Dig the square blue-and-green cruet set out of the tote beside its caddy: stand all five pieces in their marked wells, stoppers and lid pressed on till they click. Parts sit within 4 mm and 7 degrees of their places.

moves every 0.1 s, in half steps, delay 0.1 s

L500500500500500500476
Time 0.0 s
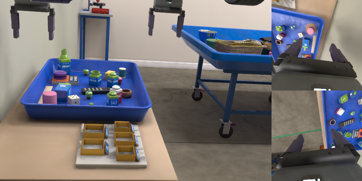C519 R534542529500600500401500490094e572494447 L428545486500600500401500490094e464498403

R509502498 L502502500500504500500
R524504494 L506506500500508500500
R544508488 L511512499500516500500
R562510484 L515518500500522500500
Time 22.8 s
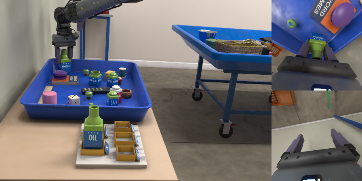C519 R426569703500600500510500401094e504509658 L427593593500600500417500444047e499504548

hold
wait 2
L500484500
L500464498
L502442492500502500500
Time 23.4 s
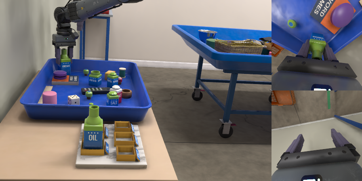C519 R426569703500600500510500401094e504509658 L427592593500600500417500444047e499505548

L507428479
L517426457500504500500
L525434434500506500500
L530450415500508500500
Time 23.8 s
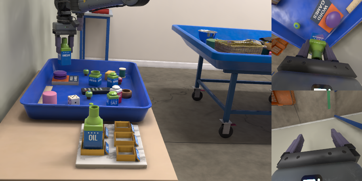C519 R426569703500600500510500401094e504509658 L429577589499600500416500445047e506507542

L533468407500510500500
L536482404498510500500
L537490402498510500500
L535494402500510498500
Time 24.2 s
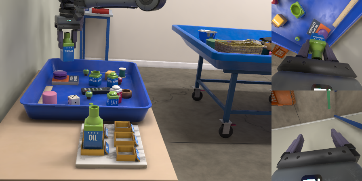C519 R426569703500600500510500401094e504509658 L437569569499600500413499451047e520509533

L535496402500510498500
L535498402500508500500
L535498402500508502500
L537496402498510500500
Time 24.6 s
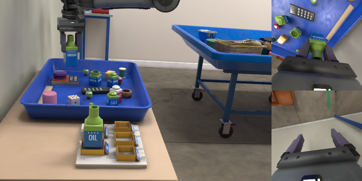C519 R426569703500600500510500401094e504509658 L444568547500600501409500458047e534508532

L537496402498510500500
L535496402500510500500
L535496402500510500500
L534496403498510500500
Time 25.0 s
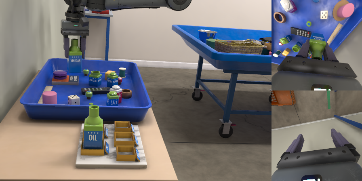C519 R426569703500600500510500401094e504509658 L452568528500600500407500464047e542506538

L535496402498508500500
L535496402500508500500
L535496402500510500500
L535496402498510500500
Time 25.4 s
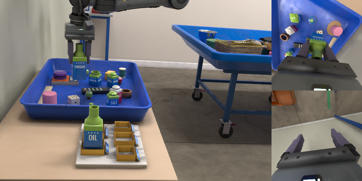C519 R426569703500600500510500401094e504509658 L461567503500600501404500471047e539506546

L535494402498510500500
L535494402500510500500
L533496401500510500500
L533500401498508500500
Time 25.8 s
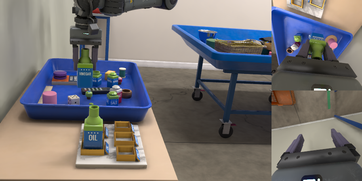C519 R426569703500600500510500401094e504509658 L469567482500600501402500479047e529507547

L533506401498508500500
L532520405500510500500
L531534411500508500500
L526548430500506500500
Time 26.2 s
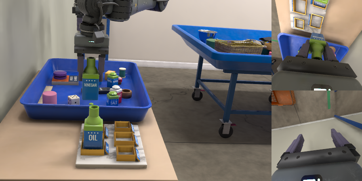C519 R426569703500600500510500401094e504509658 L477569461500600501401500486047e521509536

L518556453498504500500
L508550477498502500500
L502538492
L500520498
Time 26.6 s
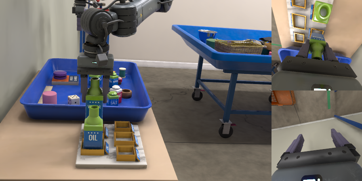C519 R426569703500600500510500401094e504509658 L481580449500600500401500490047e524509524

hold
hold
hold
L500510502e497500503
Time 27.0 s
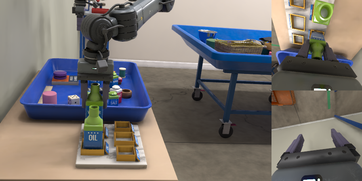C519 R426569703500600500510500401094e504509658 L481583449500600500401500490047e525508523

L500520502502500500500
L500524502
L500522498500500500513
L500522498
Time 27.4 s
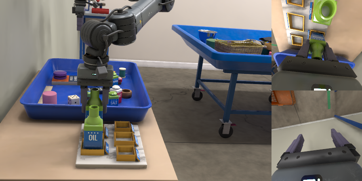C519 R426569703500600500510500401094e504509658 L481588449500600501401500490047e525508522

L500520502
L500510502
hold
hold
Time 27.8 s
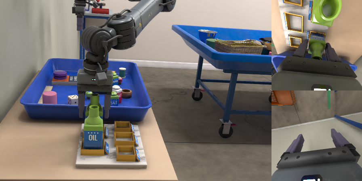C519 R426569703500600500510500401094e504509658 L481591449500600501401500490060e526508521

hold
hold
L500484500
L500464500
L498440500
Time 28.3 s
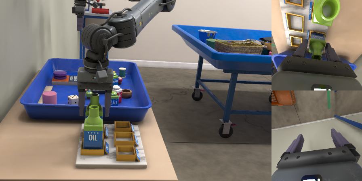C519 R426569703500600500510500401094e504509658 L481588449500600501401500490060e526508521

L500426502
L504428524500496500500
L510442544500494500500
L507470537
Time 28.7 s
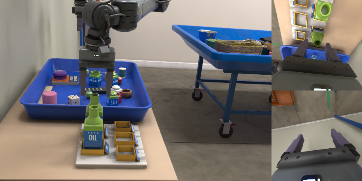C519 R426569702500600500510500401094e504509658 L482573453500600500401500488060e522509529

L501490513e493500504
Le492500484
hold
Le490500483
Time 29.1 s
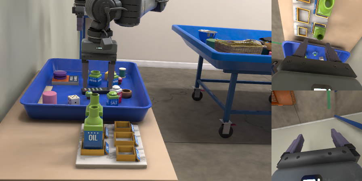C519 R426569702500600500510500401094e504509658 L482571455500600500401500487060e520509532

L500502502e489500477
L501502504500498500497e494500484
L508512543500492500500e518500525
L516522584500488500500e551500560
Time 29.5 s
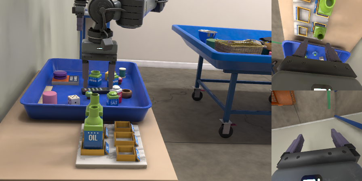C519 R426569702500600500510500401094e504509658 L483571457500600500401500486060e519509529

L519532604500486500500e581494564
L520534600500486500500e599484547
L519534596500486500500e609476533
L519536597500486500500
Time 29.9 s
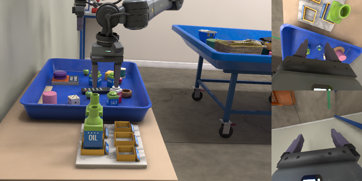C519 R426569703500600500510500401094e504509658 L487578479500600500403500475057e535508541

L517534591500486502500
L514528578501488502500
L510522558502492500500
L506514541500494500500
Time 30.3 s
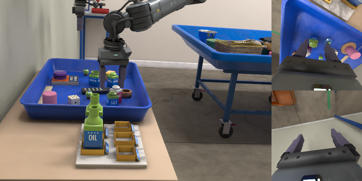C519 R426569703500600500510500401094e504509658 L490585497500600500406500466057e557501543

L503506519
hold
hold
hold
